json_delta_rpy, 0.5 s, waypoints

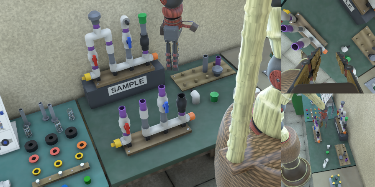R 508 128 308, -1 0 -100, 79 -61 -1, 47. Base. Camera -493 565 1087, 73 -21 -65, -34 -94 -9

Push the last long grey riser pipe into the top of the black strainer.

{"arm": {"position": {"x": 125.3, "y": -145.8, "z": -64.4}, "rotation": {"roll": -0.4, "pitch": -0.6, "yaw": -0.5}}, "base": {"forward": 0.0, "left": 0.1, "turn_left": 0.0}}
